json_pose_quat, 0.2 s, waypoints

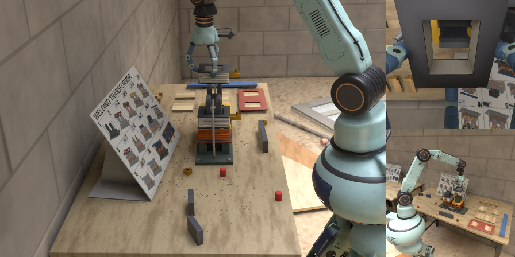R 359 -375 249, 2 0 -100, 64 77 1, 81, tips 0 -59 146, 50 31 147, -23 15 144. Base. Camera 556 1248 802, -8 -90 -43, -99 11 -4
{"arm": {"position": [0.359, -0.375, 0.249], "rotation": [0.008, 0.341, 0.940, 0.004], "gripper": 0.081, "thumb": [0.000, -0.059, 0.146], "index": [0.050, 0.031, 0.147], "middle": [-0.023, 0.015, 0.144]}, "base": [0.000, 0.000, 0.000]}

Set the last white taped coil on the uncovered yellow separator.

{"arm": {"position": [0.358, -0.372, 0.248], "rotation": [-0.010, 0.341, 0.940, 0.003], "gripper": 0.066, "thumb": [0.000, -0.026, 0.141], "index": [0.016, -0.006, 0.135], "middle": [-0.015, 0.010, 0.141]}}
